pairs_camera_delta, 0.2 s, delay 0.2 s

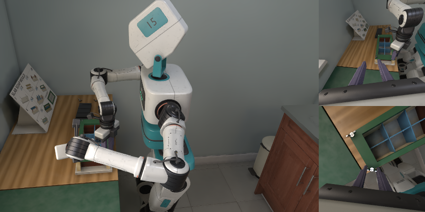R -249 230 1304, -8 85 52, 45 -44 78, 35. L -338 171 1051, -36 16 92, 91 -15 38, 44. Base. Camera 1004, 7 -85 -52

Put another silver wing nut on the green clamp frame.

R: position x=-1 y=+0 z=+0 rotation rx=-1.0 ry=+12.4 rz=+7.7 grip=+13 | L: position x=+0 y=+0 z=+0 | base forward=+0 left=+0 turn_left=+0.0
